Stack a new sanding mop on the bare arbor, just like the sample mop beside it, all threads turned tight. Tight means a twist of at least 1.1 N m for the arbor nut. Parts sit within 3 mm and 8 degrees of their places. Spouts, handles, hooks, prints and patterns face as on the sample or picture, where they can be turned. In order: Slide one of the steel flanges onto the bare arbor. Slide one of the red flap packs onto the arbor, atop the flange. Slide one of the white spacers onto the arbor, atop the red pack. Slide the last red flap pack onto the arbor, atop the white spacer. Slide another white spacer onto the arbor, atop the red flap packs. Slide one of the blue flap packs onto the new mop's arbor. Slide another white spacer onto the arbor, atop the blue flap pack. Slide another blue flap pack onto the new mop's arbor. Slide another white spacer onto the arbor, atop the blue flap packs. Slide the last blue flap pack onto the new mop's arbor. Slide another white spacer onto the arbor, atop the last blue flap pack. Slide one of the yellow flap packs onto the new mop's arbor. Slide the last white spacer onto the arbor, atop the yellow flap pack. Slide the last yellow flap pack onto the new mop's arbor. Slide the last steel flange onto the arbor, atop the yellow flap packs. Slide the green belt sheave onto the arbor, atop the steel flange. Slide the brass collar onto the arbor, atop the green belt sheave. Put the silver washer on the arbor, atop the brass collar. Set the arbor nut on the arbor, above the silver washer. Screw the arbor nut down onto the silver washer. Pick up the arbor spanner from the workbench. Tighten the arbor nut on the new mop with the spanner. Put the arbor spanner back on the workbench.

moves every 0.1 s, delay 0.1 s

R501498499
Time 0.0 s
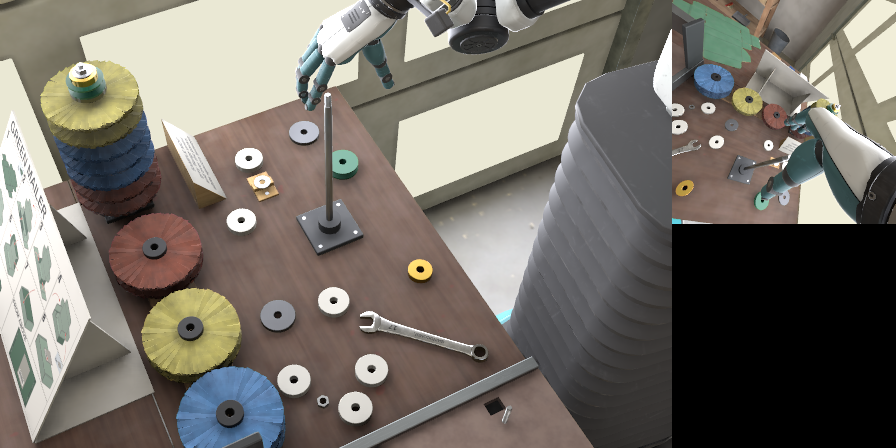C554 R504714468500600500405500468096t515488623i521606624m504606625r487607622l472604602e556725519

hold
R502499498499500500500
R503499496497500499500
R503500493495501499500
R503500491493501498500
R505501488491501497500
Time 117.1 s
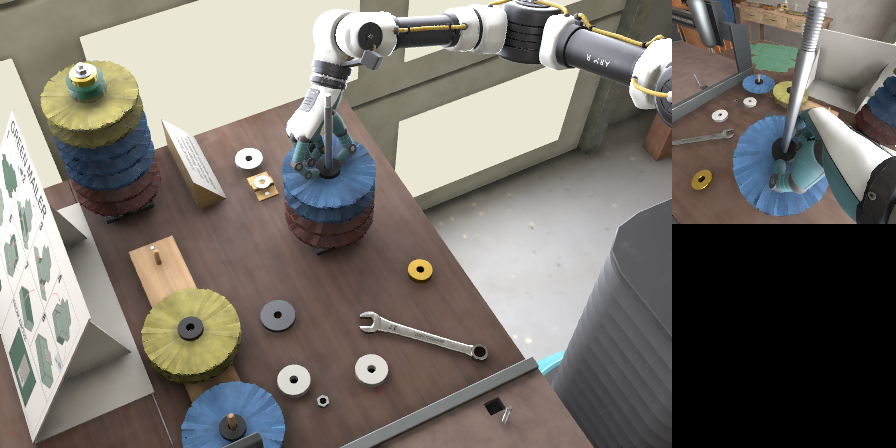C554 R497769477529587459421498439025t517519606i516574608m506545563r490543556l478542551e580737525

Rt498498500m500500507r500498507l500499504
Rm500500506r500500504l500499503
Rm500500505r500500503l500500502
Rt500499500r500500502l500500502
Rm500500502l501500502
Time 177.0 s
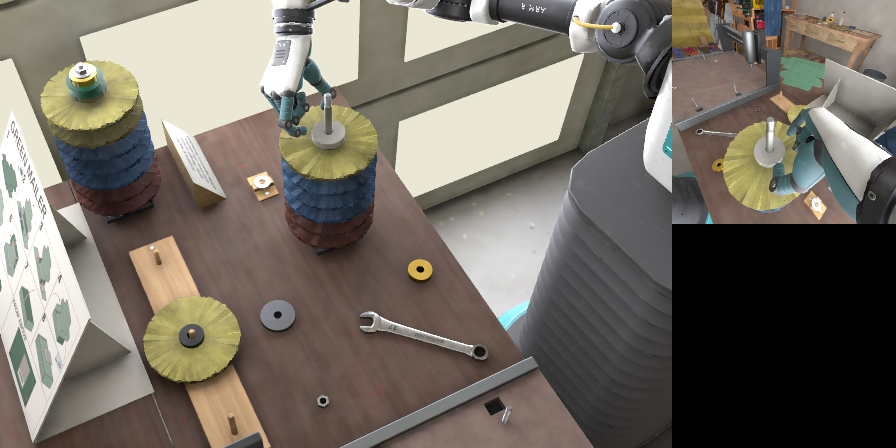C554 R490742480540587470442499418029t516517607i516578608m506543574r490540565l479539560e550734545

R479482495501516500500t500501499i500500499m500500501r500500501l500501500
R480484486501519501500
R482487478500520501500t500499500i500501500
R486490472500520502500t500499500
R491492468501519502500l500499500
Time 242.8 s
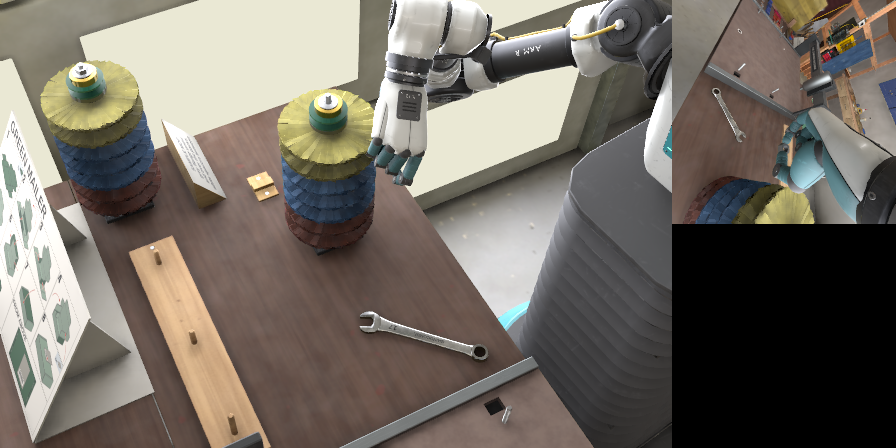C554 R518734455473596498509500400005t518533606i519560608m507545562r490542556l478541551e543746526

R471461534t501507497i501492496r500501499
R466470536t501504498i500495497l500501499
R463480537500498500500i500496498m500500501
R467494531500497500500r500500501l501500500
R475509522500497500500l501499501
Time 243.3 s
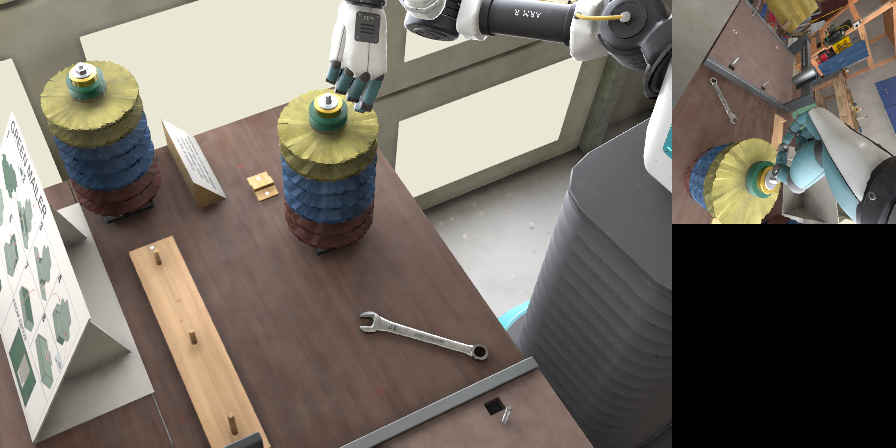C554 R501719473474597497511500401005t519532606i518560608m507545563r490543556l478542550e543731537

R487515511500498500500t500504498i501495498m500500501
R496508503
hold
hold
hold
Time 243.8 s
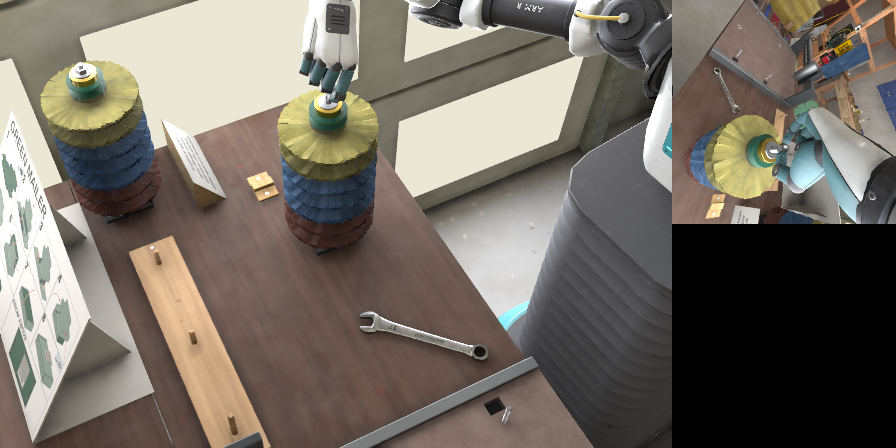C554 R496723477475597496514500401005t519532606i519560608m506545564r490543557l478541552e545730540

hold
R501499499
hold
hold
hold
R501501499500499501500
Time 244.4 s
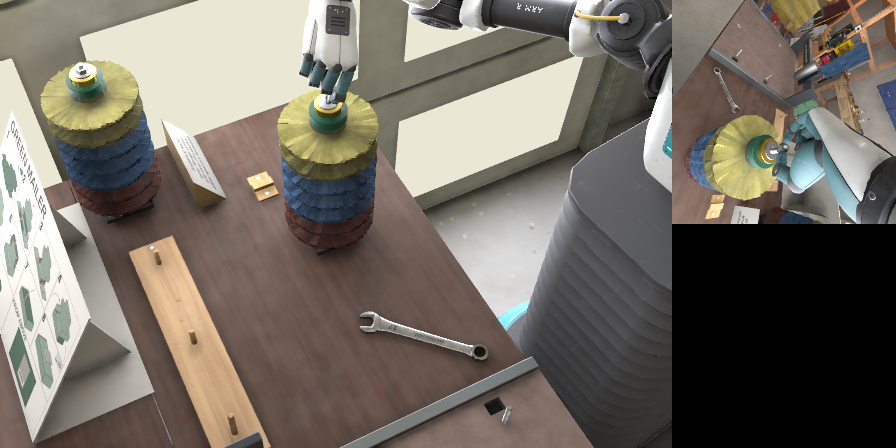C554 R496724477474597496514500401005t519532606i519560608m506545564r490543557l478541552e545731540

R501503499
R501505499500499500500
R501504499
R501504499
R501504499
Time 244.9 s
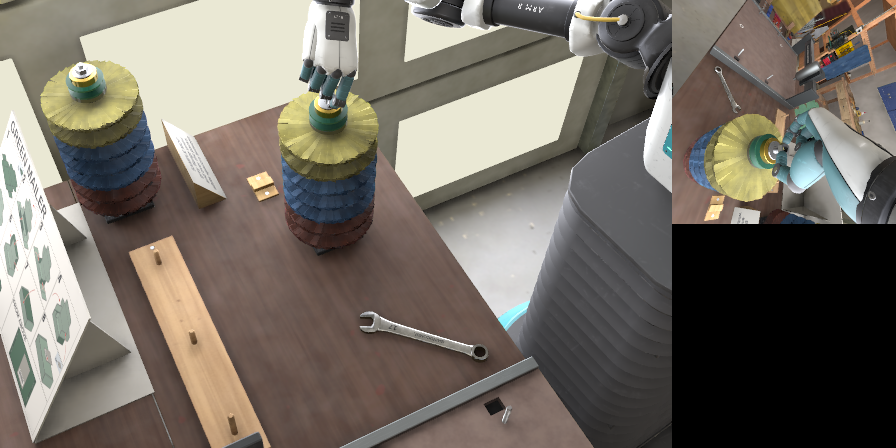C554 R496726477474596496515500401005t518532606i519560608m506545564r490543557l478541552e546731542

R502504499
R501502499
R502501499
hold
Rt500506498i501494497m500500499
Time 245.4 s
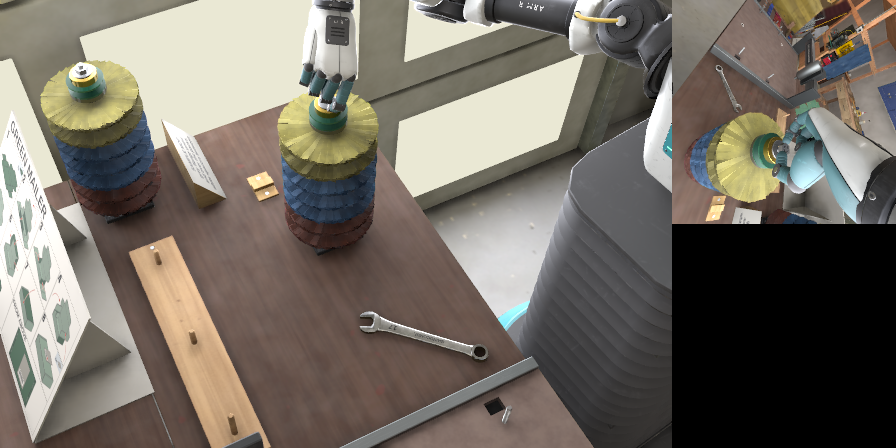C554 R496728477474596496515500401005t518532606i519560608m506545564r490543557l478541552e547730543

Ri501493496r500500499
Rt501507497i501492496
R501499499t500504498i500496498
Rt501500500i501500500m500500501r500500501
Rt500498500i500502500
Rt500495500i500504500
Rt499493500i499508500m500499503r500500502l500499502
Rt499494500m500499506r500500503l500499504
Rt499498500i499504500m500499507r500498506l500499503
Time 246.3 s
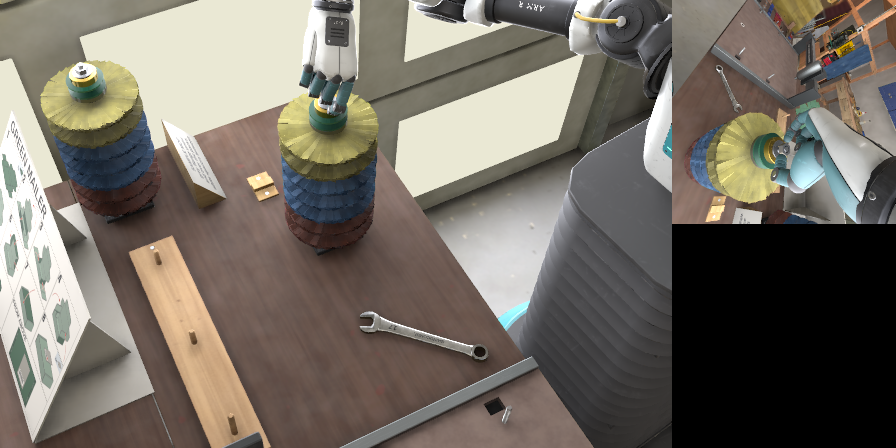C554 R496729477474597496515500401015t517525606i518568608m506544567r490543559l478540553e547731543

Rm500500506r500499504l501498503
Rm500500504l501498503
Rm500500503r500500502
Rr500500502
Rl500500501
Rr500499501
R501496499i500499500r500499502l500501502
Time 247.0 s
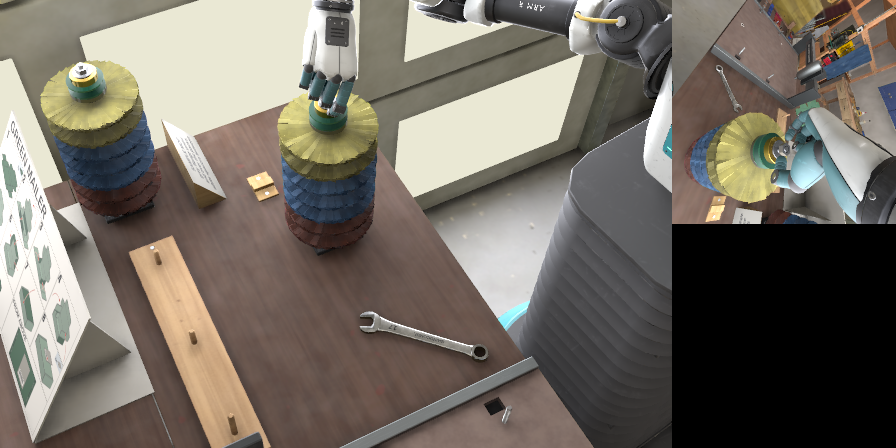C554 R496729477474597496515500401015t517526606i517568608m506543574r490541565l479538558e547731543

R501488499500501500500t500503499i500497499m500500499r500499501l500501501
R500480500500503499500t500501500i500499500m500500501l500501501
R494475504499508498500t501504499i501497499m500500499r500500499
R487477509498513498500t500499500i500500501m500500501r500500501
R478487517498516497500t500502499i500497499m500500499r500500499
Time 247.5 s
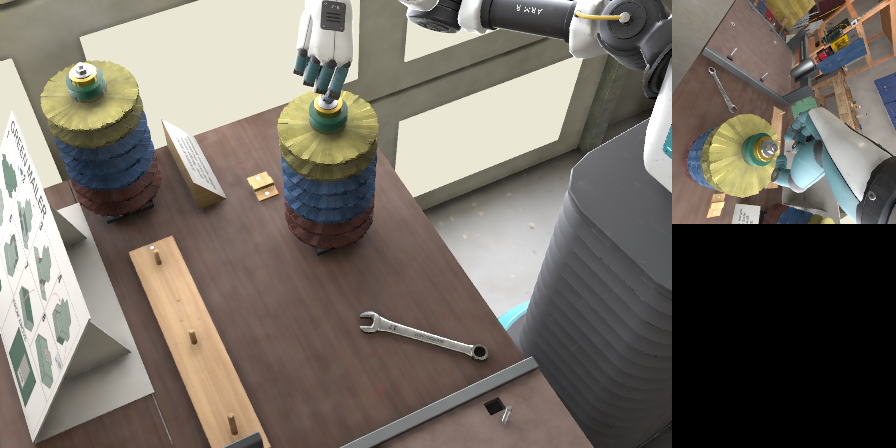C554 R493720479476597497505498400011t517528606i518566607m506543574r490540566l478539559e543730537

R471500523499517495500t500499501i500501501m500500501r500500501
R469515527500517494500
R470527527501515494500
R473535527501513494500
R475538525501512494500
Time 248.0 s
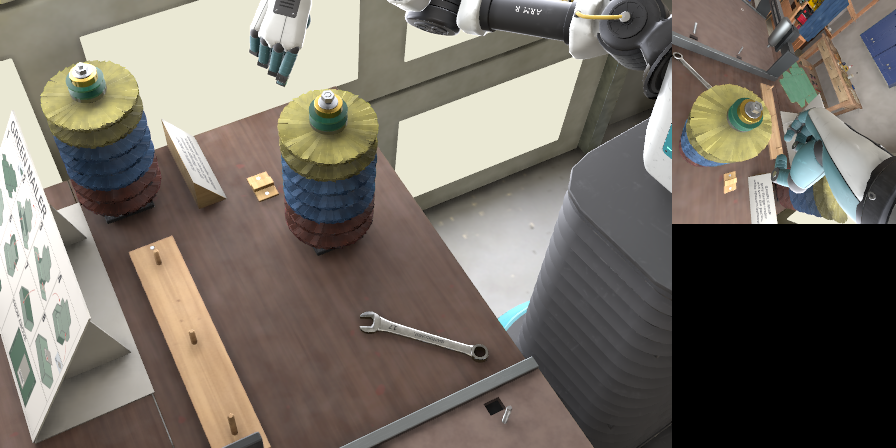C554 R479728491485599501479498402012t517528607i518567608m506543574r490540566l478539559e543731537

R477540524500512494500
R480540521500511495500
R484533518500508496500
R489526513500506497500
R495514506
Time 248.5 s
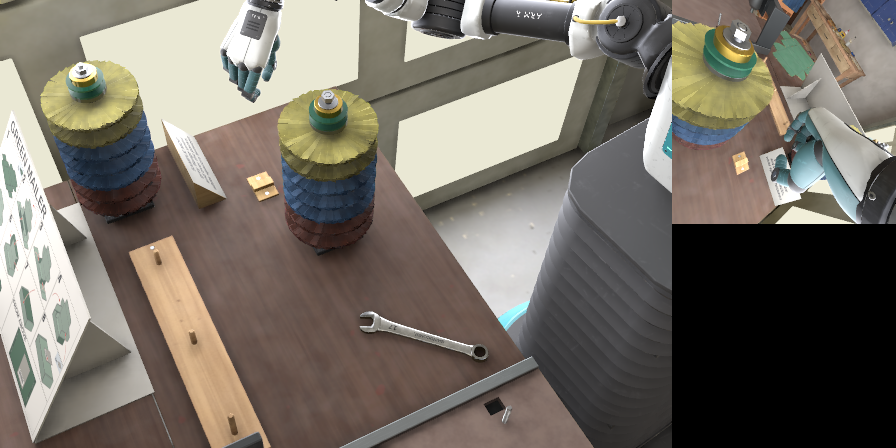C554 R467749503497600503461501408012t517528607i518567608m506543575r490540566l478539559e546736538

R500503502500502500500
hold
hold
hold
R501496499
R502490499e499494497
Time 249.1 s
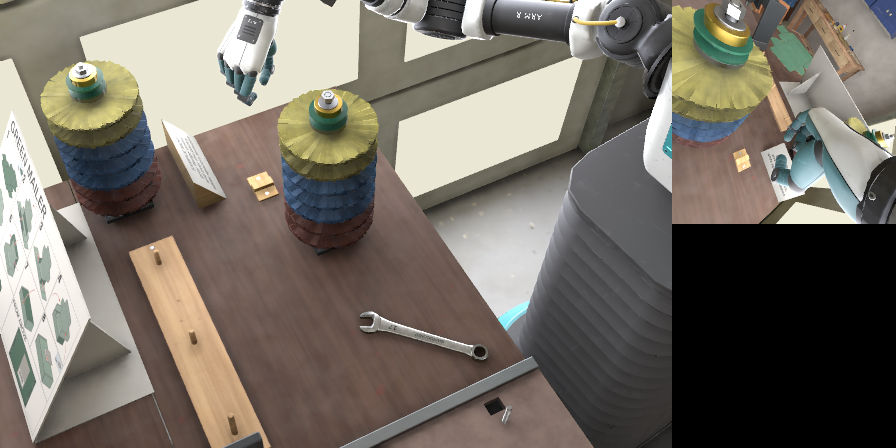C554 R467750503497600503459501409012t517528607i518567608m506543575r490540566l478539559e546736539

R502482500e500486496
R502474500e500479495
R503470499e499477493
R502470499e498476492
R501473499e499477493
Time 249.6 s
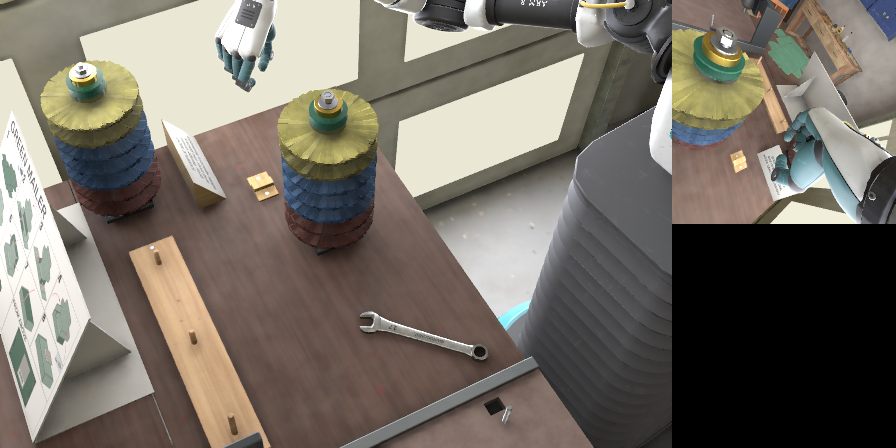C554 R467741503497600502459501409012t517528607i518567608m506543575r490540566l478539559e546729537

R501476499e500477494
R501476500e500477496
R502477500e500478496
R502478500e500479497
R502479499e500479497
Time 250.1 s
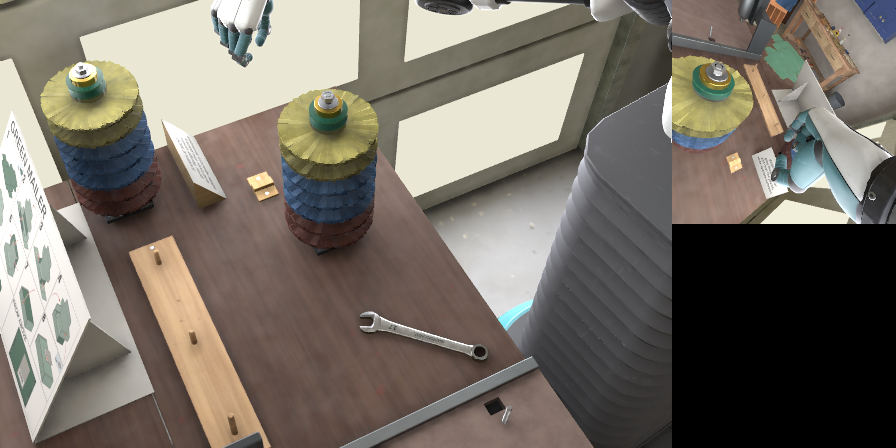C554 R467727503497600502459501409012t517528607i518567608m506543575r490540566l478539559e545715533

R501480499e501479497
R501484499e502480499
R502491499e502487500
hold
hold
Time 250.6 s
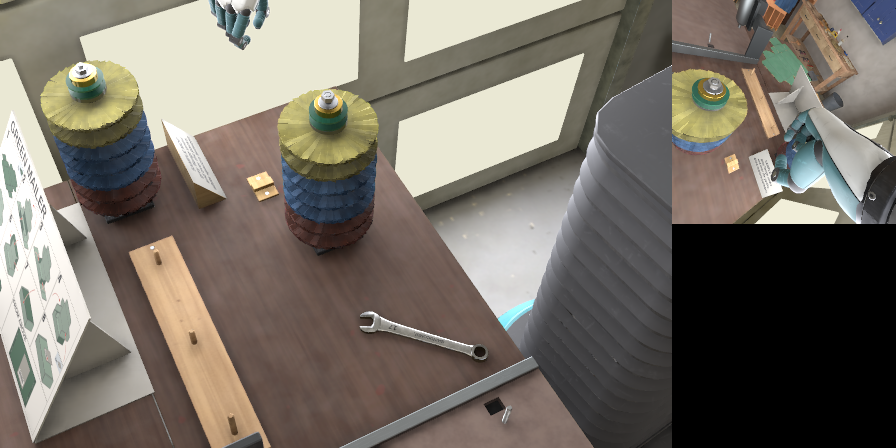C554 R467720503497600503459501409012t517528607i518567608m506543575r490540566l478539559e546707533

R501498500
hold
hold
B500501500
B501507498
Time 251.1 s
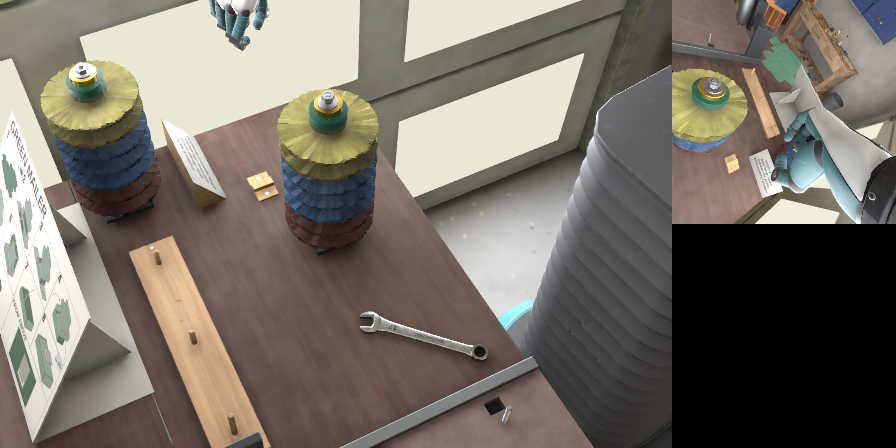C554 R467721503497600503459501409012t517528607i518567608m506543575r490540566l478539559e546707533

B503518496
B504530493
B506541490
B507550488
B509557486
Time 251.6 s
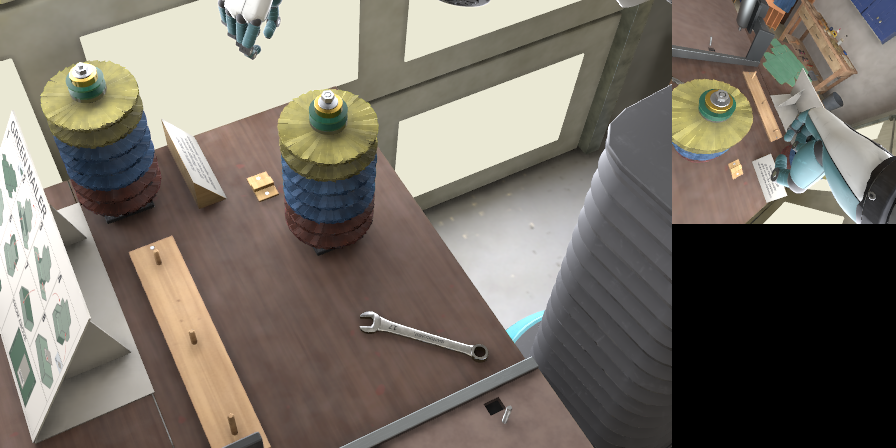C554 R474720494497600503457501410012t517528607i518567608m506543575r490540566l478539559e556708519

B510562485
B510565484
B509565484
B509563484
B509558486
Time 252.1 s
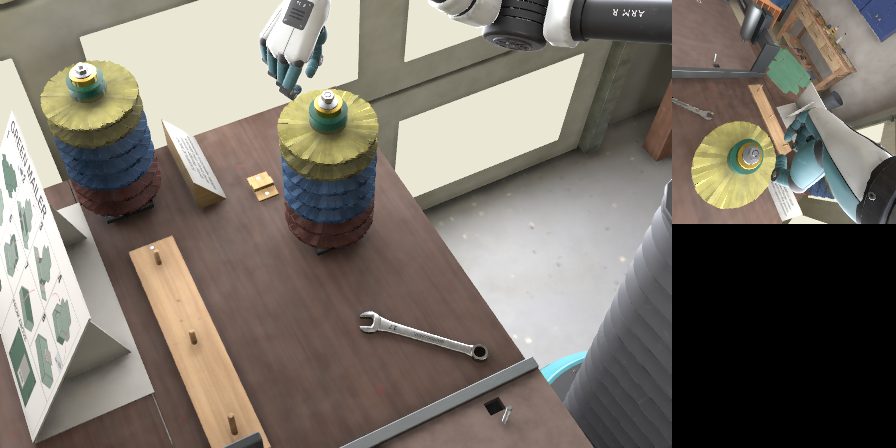C554 R489720475497600503452501412012t517528607i518567608m506543575r490540566l478539559e570707498

B508551488
B507543489
B505534491
B503522495
B501510498
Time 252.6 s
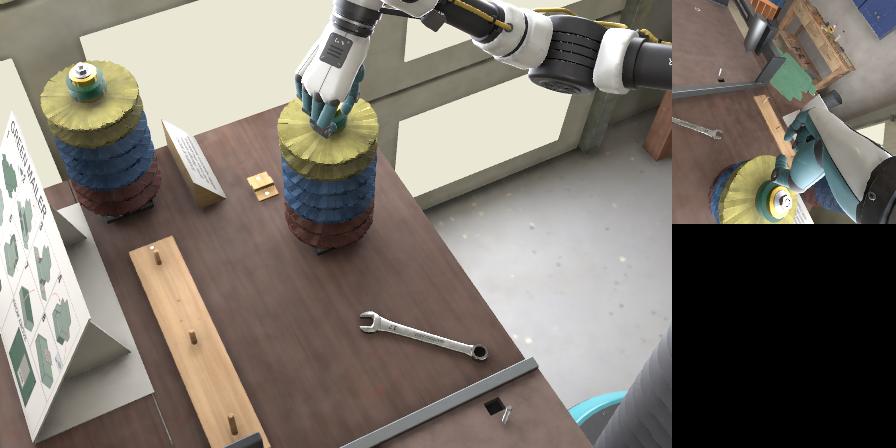C554 R501720456497600503448501415012t517528607i518567608m506543575r490540566l478539559e583707476

hold
hold
hold
hold
hold
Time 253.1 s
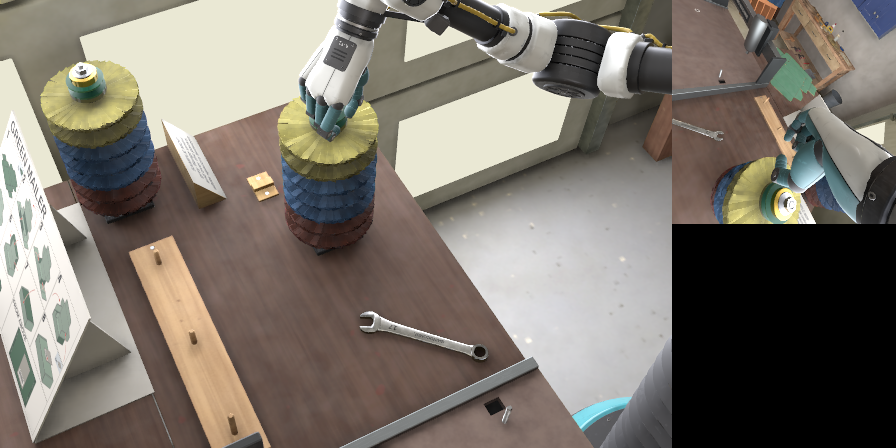C554 R501721457497600503448501415012t517528607i518567608m506543575r490540566l478539559e584707475

hold
hold
hold
hold
hold
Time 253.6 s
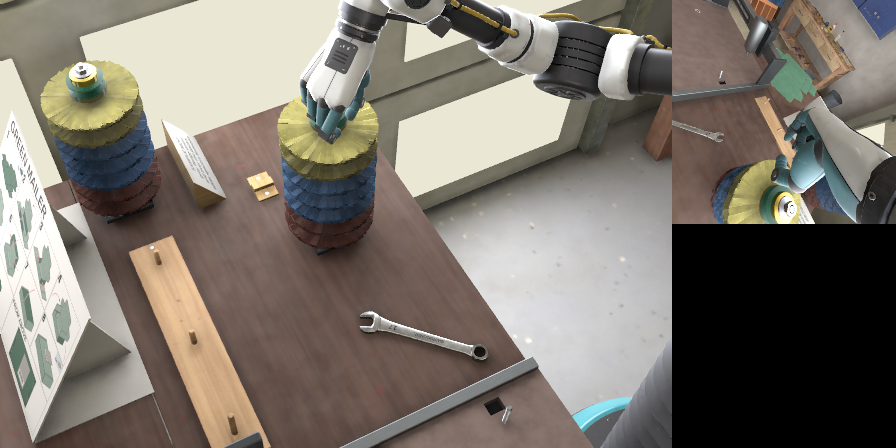C554 R501720456497600503448501415012t517528607i518567608m506543575r490540566l478539559e584707475

R500495508500505500500t500498500i500501500
R499492518499509500500
R497491528499514499500
R497491533499516499500
R495497533499517499500
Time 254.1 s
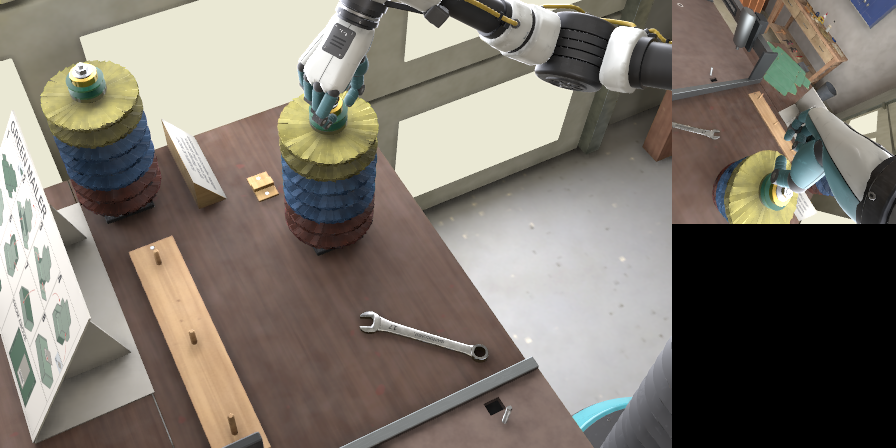C554 R500718464499600502436501423015t517526607i518568608m506543575r490540566l478539559e585704480

R494505532499517499500
R493514524499514500500
R494517516499509500500
R497513507500505500500
R500504502
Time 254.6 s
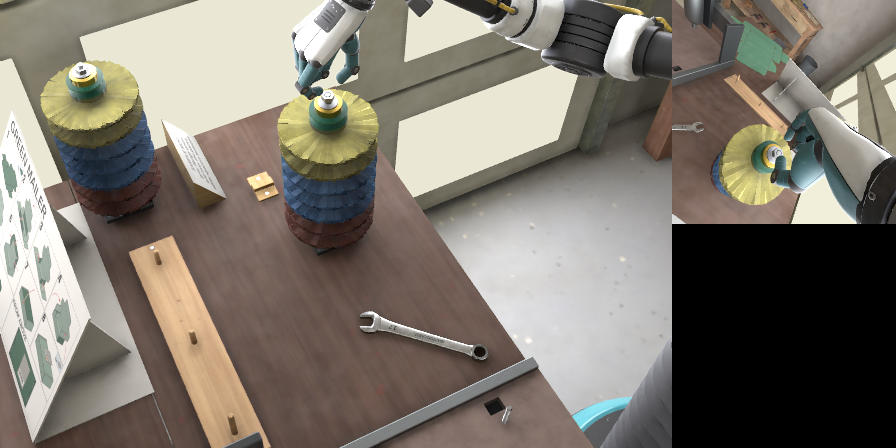C554 R496724478501600500420500440015t517526607i518568608m506543575r490540566l478539559e588704482

R502498499500500501500
hold
R502498499
R502501499t500502499i500498499m500500499r500500499
R502504499500502500500t500504499i500495498m500500498r500500498l500500498
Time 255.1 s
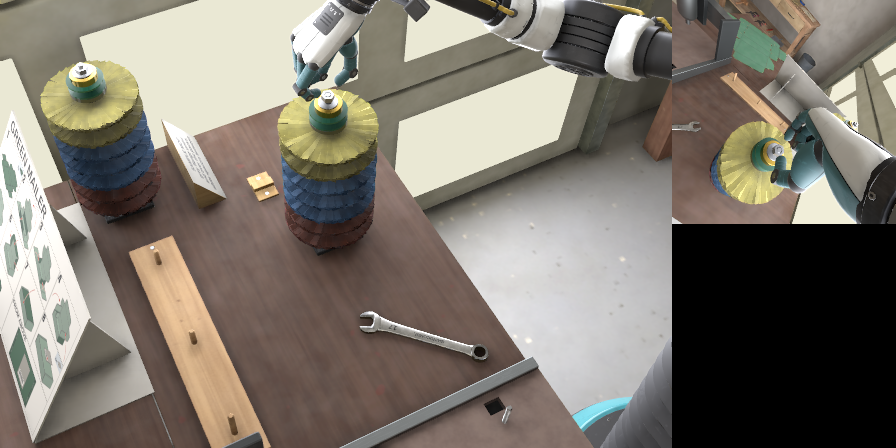C554 R496724478500600500420500441015t517526607i518568608m506543575r490540566l478539559e588704483

R502506499t500502499i500498499m499500500r500500499l501500500
R502506499500502500500t500500501i500501500m500500501r500500501
R502505499501498500500t500503501i500496501r500500501
R502502499501491500500i500496501l500500501
R501499499500494500500t500504500
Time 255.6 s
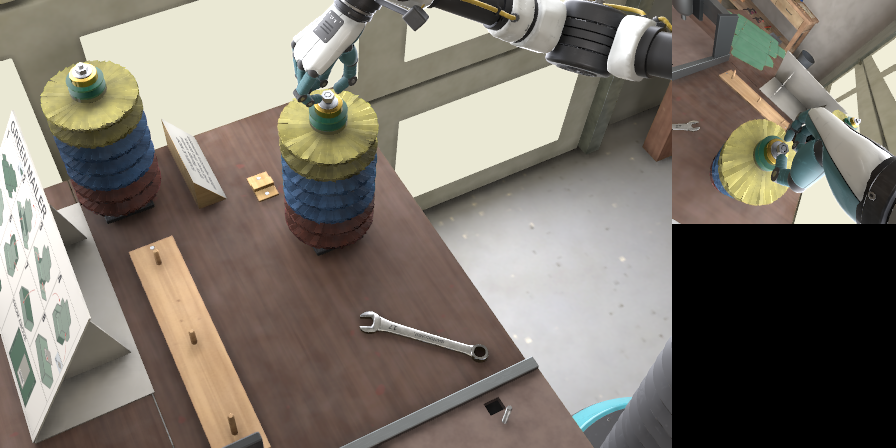C554 R496728478500600500420500440009t517529607i518564608m506543574r490540566l479539559e588705483

R501498498500507500500t500504500i500500499
R502498500500522500500t500501500i500499500
R503498500500534501500t501502498i501496498m500500499r500500499l500500499
R503498499500541501500t501506496i501491497m500500497r500500497l500500497
R503499498500545500500t501509495i502489494l501500497
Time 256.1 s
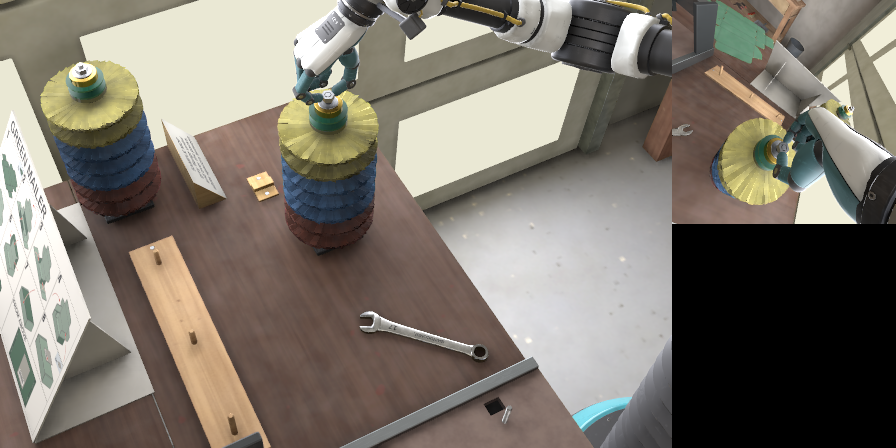C554 R496728478500600500408500460006t517532607i518562608m507543574r490540566l479539560e593706488

R503499499499547500500m500500497r500500497
R503499499500548500500t501509496i503487494m500500497r500500497l501501497
R502499499500549500500m500500497
R502499498500549500500m500500497r500500497
R502499497500550500500t500510496m500500497r500500497l500500498
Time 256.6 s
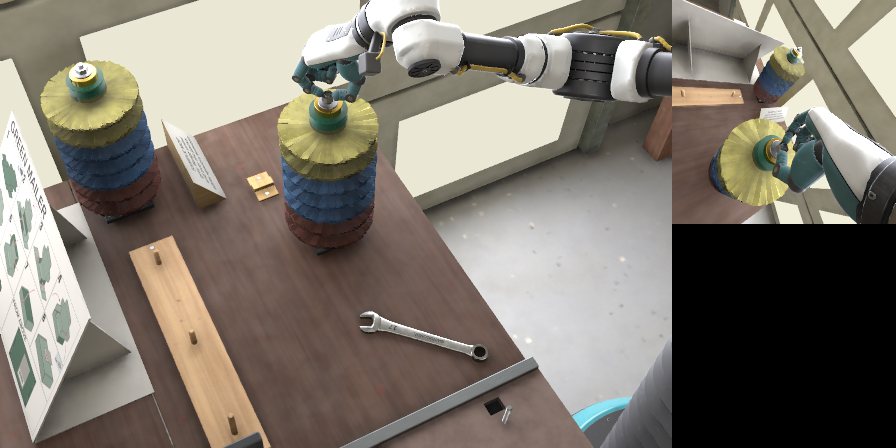C554 R497728478499600500413499549005t518532606i520560609m507543569r490540561l479540555e588719472

R502500497500550499500
R502500497500550499500i500489493m500500497r500501497l500500498
R502500497500549499500
R501500497500545499500
R502499497500529498500m500501498r499501499l500501499
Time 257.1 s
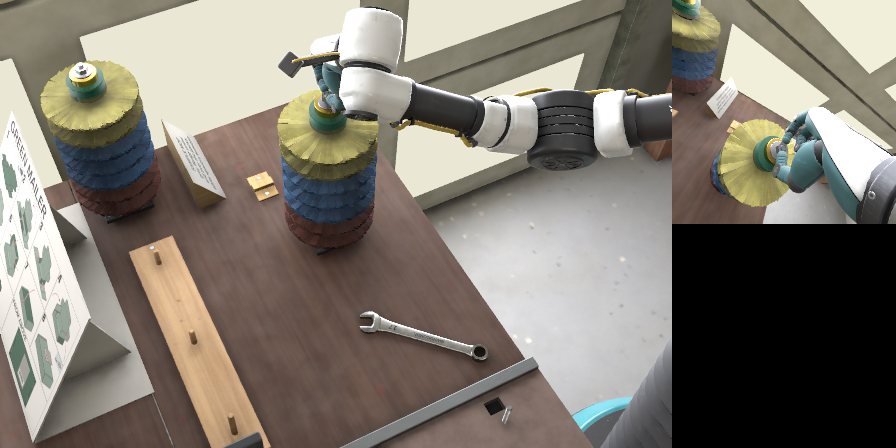C554 R497728478499600500481500598005t518532606i518560609m507543565r490541557l479540552e574713446

R502499498500512499500
hold
Rt501509496m500501499r500501499l500501499
hold
R502499498500499499500t500505498i501493496
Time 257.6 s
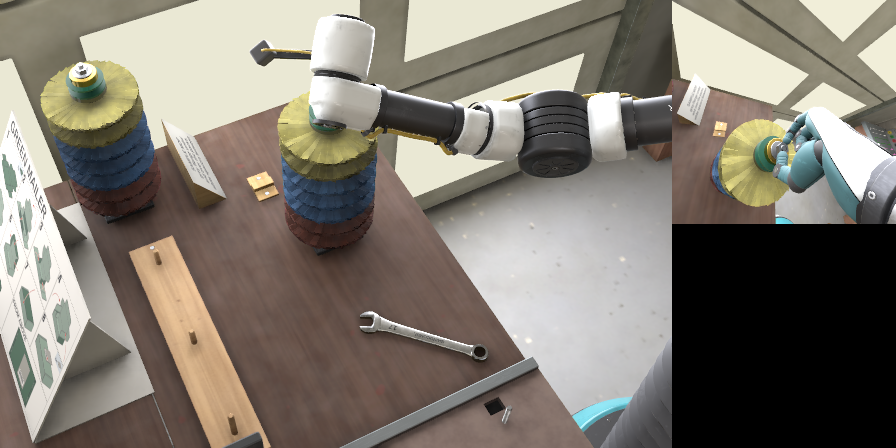C554 R497728477499600500499500600005t518532606i518560609m507545563r490542556l478542551e572710443

R502499499500496499500t500501500i500499500m500499500r500500501l500499501
R501499499500486500500t500498500i500502500r500499501
R501500500500470500500t500495501i500504500
R501499501500457500500t499494500i499507499m500500503r500499502l501500501
R502497501500452500500t499497500m500500506l500500503
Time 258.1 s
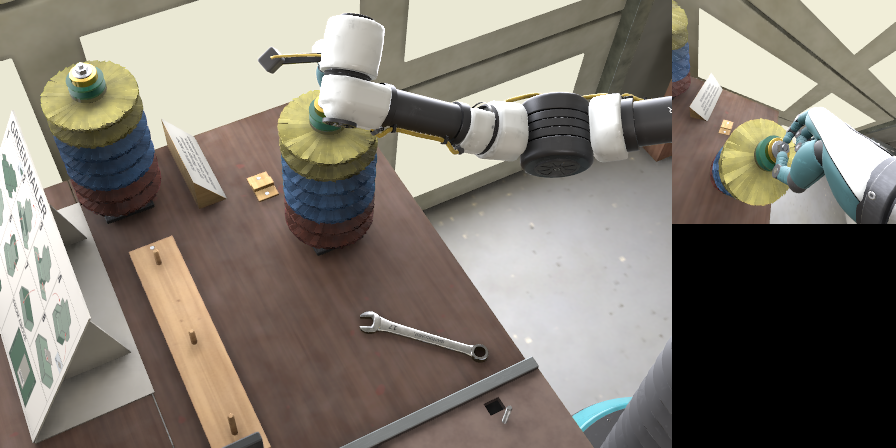C554 R497729477500600500470500596009t518529607i518563609m507544563r490541557l478541552e578718452

R501497501500451500500i500503500m500499508r500499506l500499503
R501497500500451501500i500499500m500499507r500499504
R500497499500451501500i500499500m500500505l501498503
R501497498499451500500r500500502l501499503
R500497498499452500500m500500502r500500502l501499503
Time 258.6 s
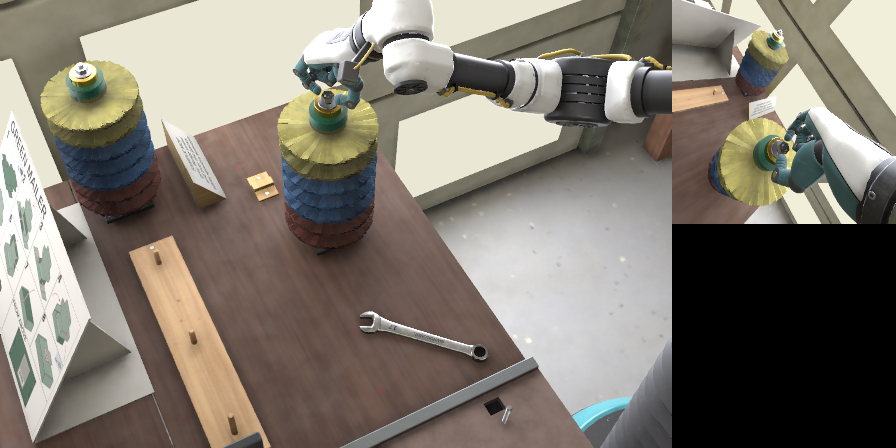C554 R497729478500600501408500539012t517527606i517567608m507543573r490540562l478539556e592716480

R500496499499452500500r500500502
R500496500499454500500r500500502l500500502
R499496500499457501500
R499497500499460501500t501505500i501495500
R500498499499467500500
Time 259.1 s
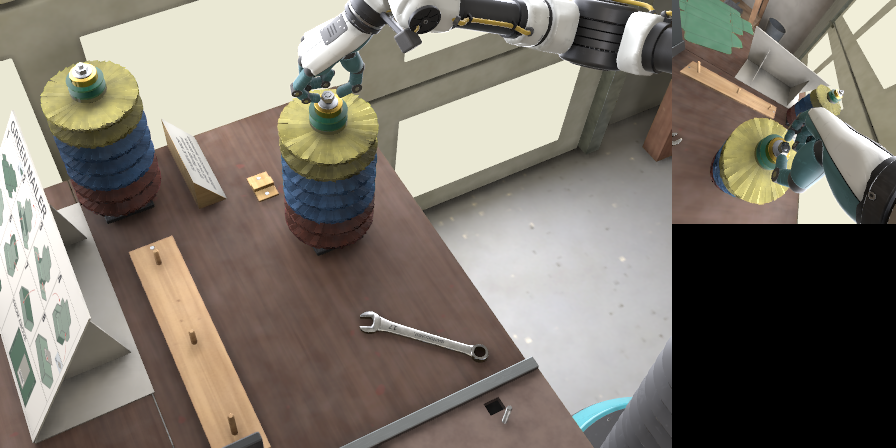C554 R496728478500600501409500459012t517528606i517567608m507543574r490540565l478539559e592706487

R501498498500479500500i501495500r500500501
R502498498500497500500t500502500i500495500
R502498499500514500500t499497500i500495500
R503499500500529500500t500498500i500499500
R503499501500538501500t501502498i501496497m500500499r500501499l500500499
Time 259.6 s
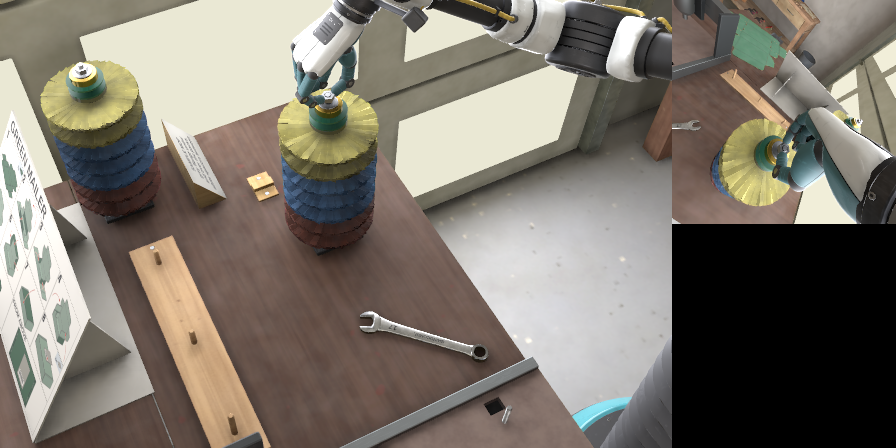C554 R496728477501600500414500450006t517530607i518560609m507543574r490540566l478539559e592706487

R503499501500543501500t501508497i501492495m500500497r500500497l501500497
R503498501500545500500t501511495i502489493
R503498500500547500500t500508496m500500497r500500497l501501497
R503498499501549500500t501509496i503487493m500500497r500500497l501501497
R503498499501550500500m500500497r500500497
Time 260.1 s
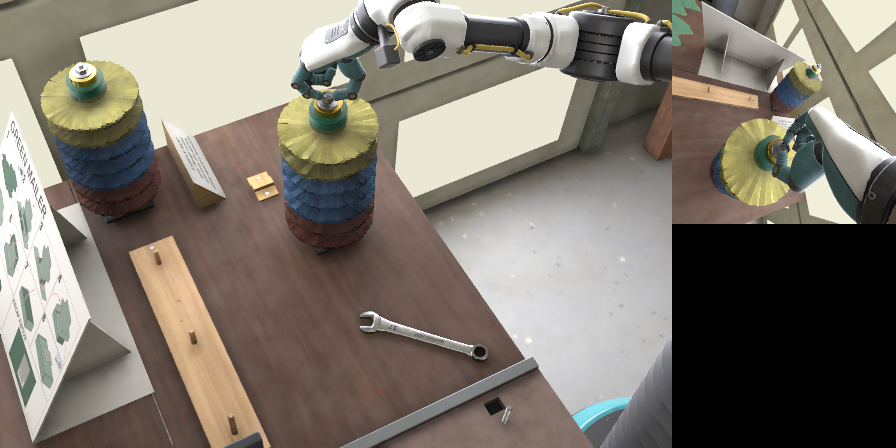C554 R496729478500600500403500525005t518532605i518561608m507543571r490540563l479539556e592716480

R503498499500550500500m500500497r500500497l500500498
R503498499500549500500t500509496m500500497r500500497l500500498
R503498498501549500500
R502498498501549499500i500488493m500500497r500501497l500501498
R502498498500548499500
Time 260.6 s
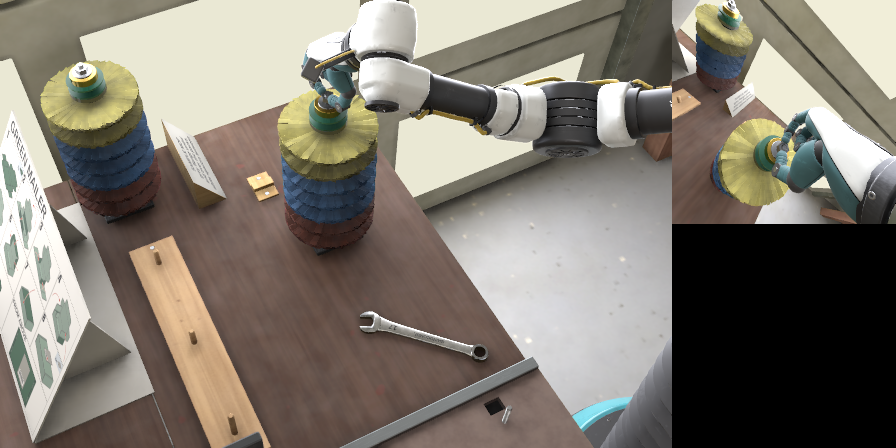C554 R497729478499600499450500587004t519533606i520560609m507543566r491540559l479540553e580720456

R502498498500537500500
R503498499501519500500m500501498r499501499l500501499
R503498499
hold
Rm500501499r500502499
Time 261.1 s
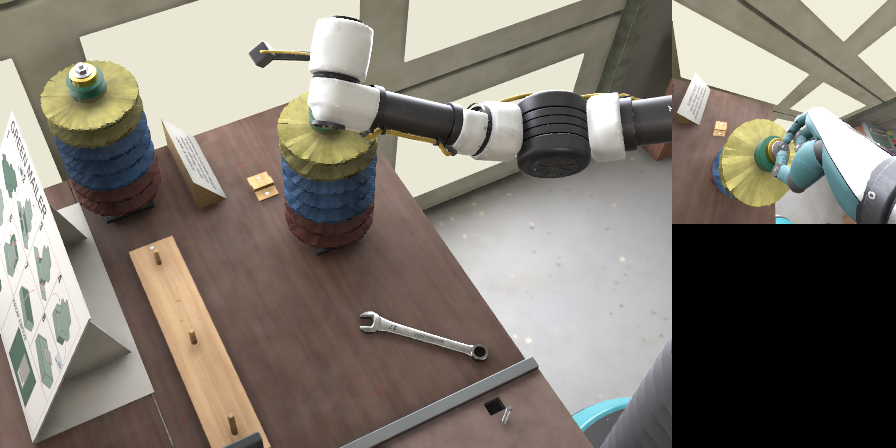C554 R497728477500600500499500600005t519533606i518560609m507544563r490541557l478541551e572710443

Rt500507497i502491495r500501499
R503498499500497500500t500502499i501497498r500500499
R502498499500492500500t500499500i500501500m500499501r500499501
R502499500500477500500t499496500i499503500
R501498500500462500500t499494501i499505500
R501498501500452500500t499494500i499506499m500499505r500499504l500499504
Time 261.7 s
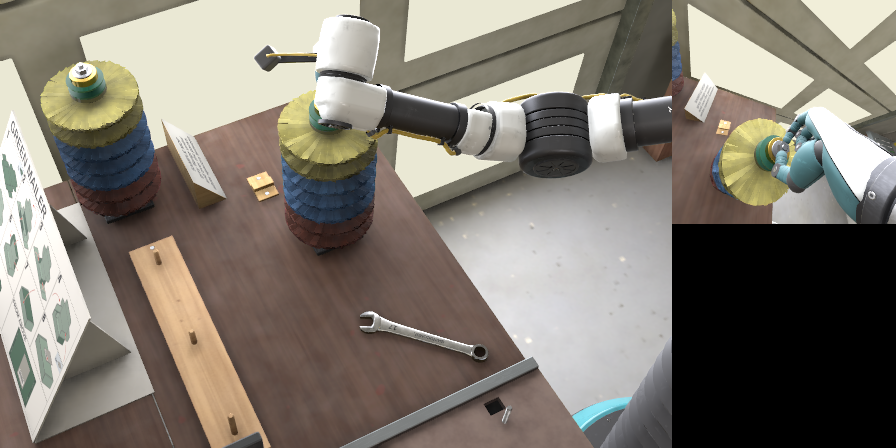C554 R497729477500600500478500597008t518530606i518563609m507544563r490541557l478542551e577717450

R501498502500446500500t499498500m500500506l500499503
R501498501500445500500i500501499m500501507l501498506
R500497499500445500500m499500506r500500505l500500503
R500497498499446500500m499500505l500500503
R500497498499447500500r500500504l500500502
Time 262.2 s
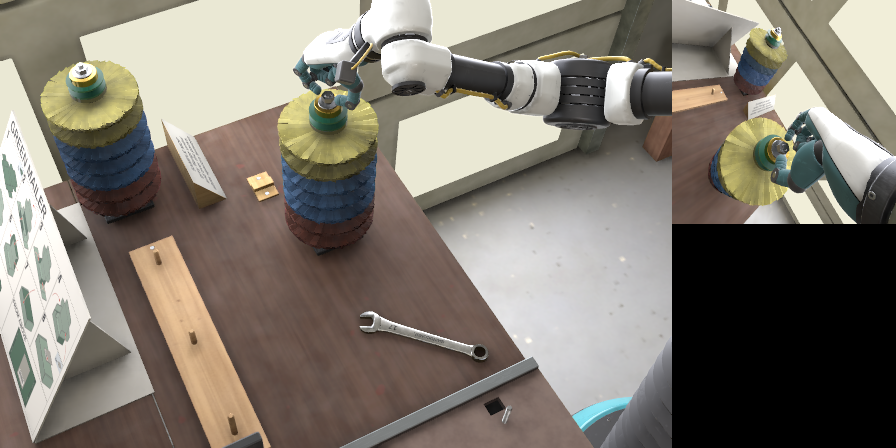C554 R497729478501600501408500538013t517527606i517567608m506544572r490540562l478540557e592716480

R500496499499450501500
R500497499499454501500r500500502
R500497500499457501500t500501500i500499500l501499502
R499497500499465500500t500505500i500495500
R499498499499474500500
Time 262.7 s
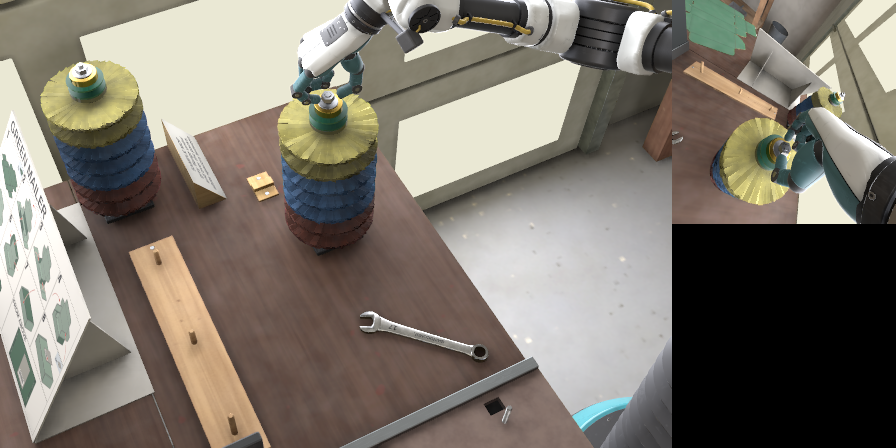C554 R496729478500600501410500457013t517528606i517566608m506544574r490540566l479539559e592706486

R501498498499490500500i501495500
R502498499500507500500t500501500i501495500
R503498500500524500500t500497500i501495500
R503498500500535500500i500495500
R503498500500541501500t500501499i500497498r500500499l500500499
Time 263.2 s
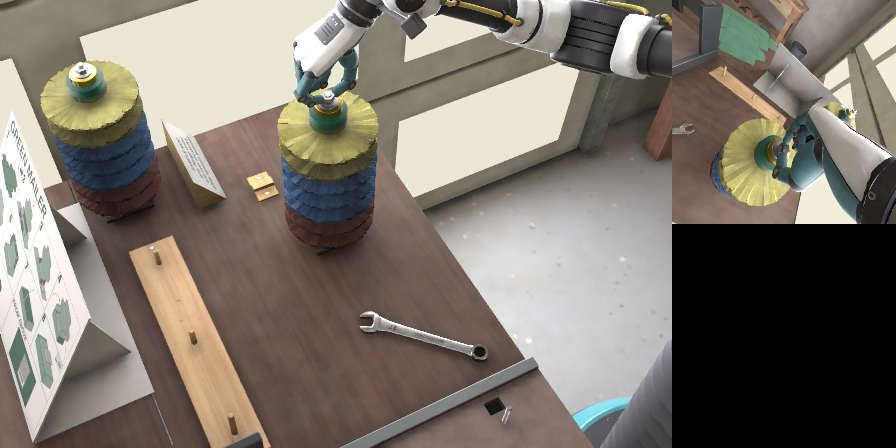C554 R496729477500600500407500462007t517530606i518561609m506544574r490540566l479539560e594706488

R502499501501546501500t501507497i501493495m500500497r500500497l500500498
R503499501500552500500t501512496i502489493l501500497
R503498500500555500500m500500497r500500497
R503498500500556500500i502488494m500500497r500500497l501500497
R503499499500557500500t500510496m500500497r500500497
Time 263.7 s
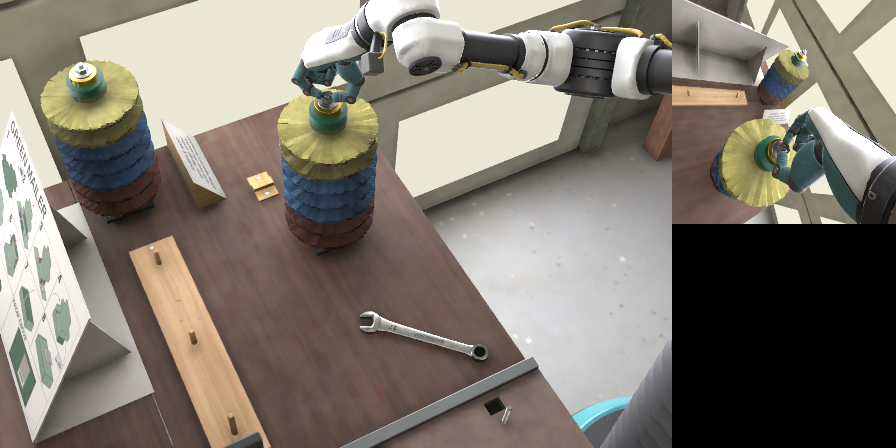C554 R496729478500600499411500546005t518532606i518560608m506544571r490540563l480539557e588719472

R504499499501557499500m500500497r500500497l500500497
R504499498501553499500m500500497r500500497
R503499498501550499500
R503499498500541499500t500510495m501500497r500501497l500501498
R503499498500524499500
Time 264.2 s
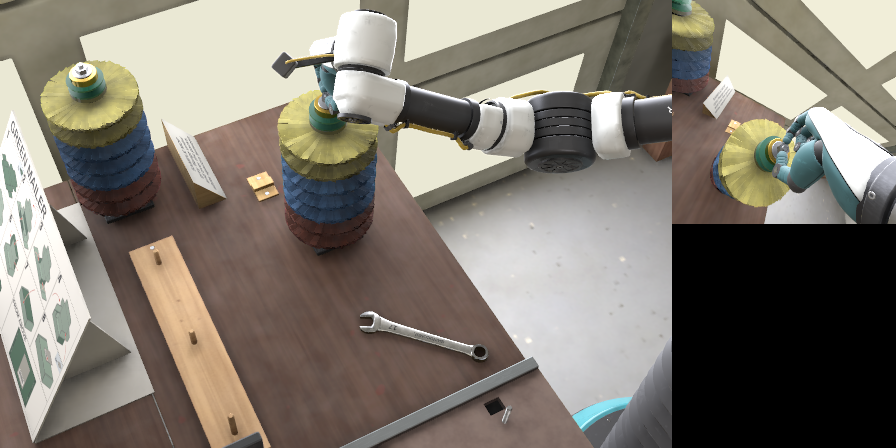C554 R497729478499600500486500599005t518532606i518560609m506544566r490540559l479539554e573712445

hold
Rm500501498r499501499l500501499
hold
Rt500509496i502489494
R503499499500498500500t500504498i501495497
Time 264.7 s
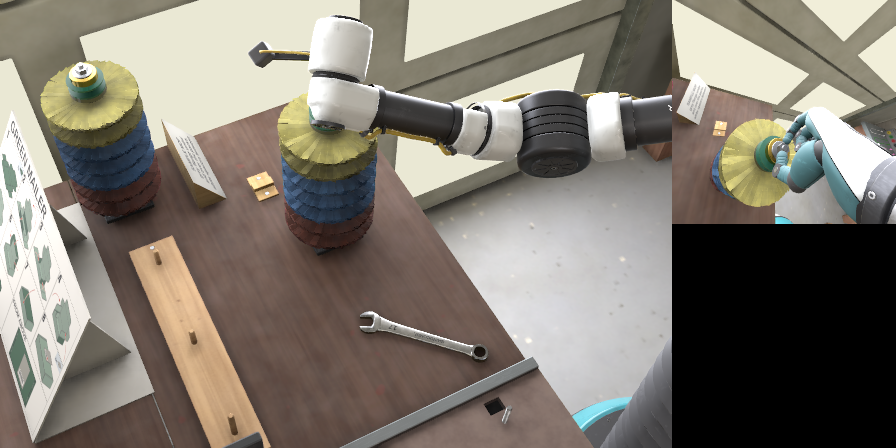C554 R497729477500600500499500600005t518532606i518560609m507545563r490541557l479541552e572710443

R503499499500494500500t500499500i500501500m500499501r501499500l500499500
R502499499500481500500t500497501i500503500
R502499500500465500500t499495501i499505500
R502498501500455500500t499493502i499506499m500499504r500500503l500500502
R501497501500452500500t499498499m500500506r500499504l501499503
